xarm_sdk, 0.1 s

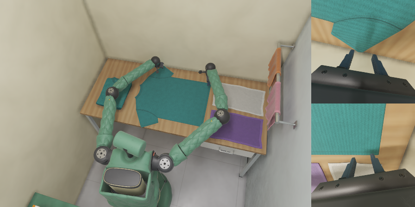R 922 -539 923, -1 0 -100, 100 10 -1, 43. L 1080 -52 922, 43 -5 -90, 12 99 0, 53. Base. Camera -448 -414 2698, 52 16 -84, 15 -98 -10
right.set_servo_cartesian([921.7, -539.1, 923.5, -179.6, 0.0, 95.7])
right.set_gripper_position(332)
left.set_servo_cartesian([1080.4, -52.1, 921.9, -179.7, 25.5, 173.4])
left.set_gripper_position(410)
base.move(0.0, 0.0, 0.0)

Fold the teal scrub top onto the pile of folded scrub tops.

right.set_servo_cartesian([949.9, -538.9, 916.8, -180.2, 0.1, 88.7])
left.set_servo_cartesian([1099.3, -66.4, 915.3, -180.1, 27.9, 172.7])
